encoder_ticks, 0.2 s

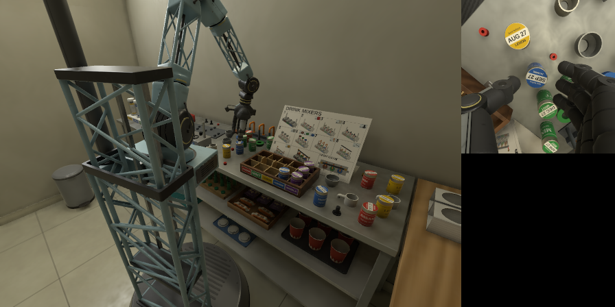R joints -11 23 -23 127 30 40 -66, 548 -29 924, -3 18 -98, 86 50 7, 56, tips 0 -40 176, 30 38 178, 0 39 178, -30 38 178. Torso joints 478. Base. Camera -435 -510 1367, 78 43 -46, 47 -88 -3
1922,2313,1784,3490,2394,2501,1292,56,0,-40,176,30,38,178,0,39,178,-30,38,178,478,0,0,2048

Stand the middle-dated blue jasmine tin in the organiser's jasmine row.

1929,2318,1789,3491,2401,2495,1283,56,0,-41,176,30,38,178,0,39,178,-30,38,177,477,0,0,2048
